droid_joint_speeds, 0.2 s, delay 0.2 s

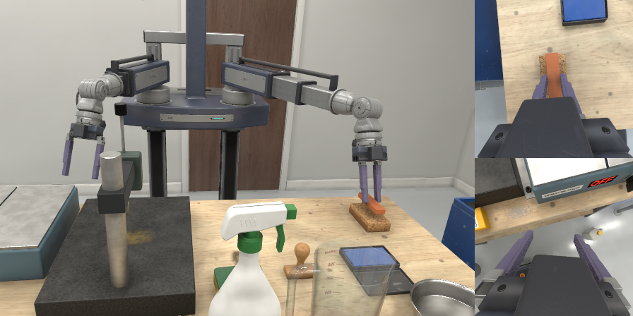R joints 20 3 6 0 -65 -1, 527 -345 67, 39 -14 -91, -34 -94 0, 80. L joints 24 119 111 11 -67 -26, 726 429 68, 43 0 -91, 0 -100 1, 24. Torso joints 694. Camera 1530 -70 492, -92 16 -35, 15 99 5

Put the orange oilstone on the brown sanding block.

[0.00, 0.000, 0.000, 0.00, 0.01, 0.00, 0.00, 0.00, 0.000, 0.000, 0.00, 0.01, 0.00, 1.00, -0.065]
